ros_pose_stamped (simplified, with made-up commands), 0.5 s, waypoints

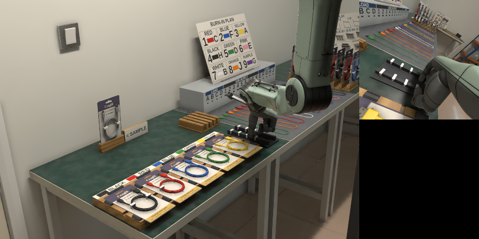R 350 -365 12, 16 -3 -99, -27 -96 -1, 10, tips 22 35 129, 24 77 130, 8 52 89, -13 48 79. Base. Camera -150 1061 679, 48 -80 -37, -87 -50 -4
pose: {position: {x: 0.3495, y: -0.3650, z: 0.0118}, orientation: {x: 0.987, y: -0.138, z: 0.079, w: 0.004}}
gripper: {position: 0.0104}
thumb: {thumb_x: 0.0225, thumb_y: 0.0351, thumb_z: 0.1288}
index: {index_x: 0.0236, index_y: 0.0772, index_z: 0.1303}
middle: {middle_x: 0.0083, middle_y: 0.0519, middle_z: 0.0891}
ring: {ring_x: -0.0133, ring_y: 0.0484, ring_z: 0.0794}
base: {forward: 0.0000, left: 0.0000, turn_left: 0.000}

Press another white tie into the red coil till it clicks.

pose: {position: {x: 0.3506, y: -0.3649, z: 0.0026}, orientation: {x: 0.987, y: -0.138, z: 0.080, w: 0.004}}
thumb: {thumb_x: 0.0225, thumb_y: 0.0352, thumb_z: 0.1288}
index: {index_x: 0.0239, index_y: 0.0769, index_z: 0.1302}
middle: {middle_x: 0.0083, middle_y: 0.0520, middle_z: 0.0891}
ring: {ring_x: -0.0133, ring_y: 0.0489, ring_z: 0.0791}
base: {forward: 0.0002, left: 0.0000, turn_left: 0.000}
